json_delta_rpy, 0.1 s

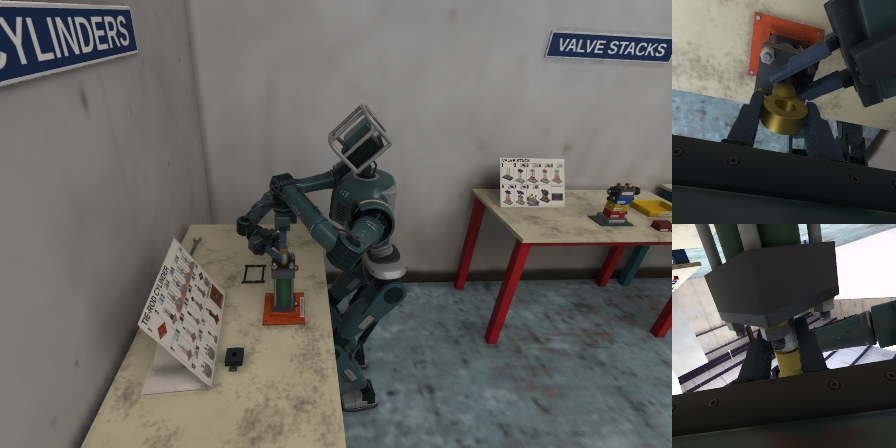R 360 269 236, -65 74 -16, -75 -66 0, 25. L 358 273 296, 1 0 -100, -5 -100 0, 41. Base. Camera 358 1361 967, -14 -86 -48, -99 13 5

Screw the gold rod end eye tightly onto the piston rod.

{"right": {"position": {"x": -0.3, "y": -0.6, "z": 0.0}, "rotation": {"roll": 0.1, "pitch": 0.0, "yaw": -0.1}, "grip": 0.33}, "left": {"position": {"x": 0.8, "y": 0.1, "z": 0.0}, "rotation": {"roll": 0.0, "pitch": -0.1, "yaw": -0.1}, "grip": 0.48}}
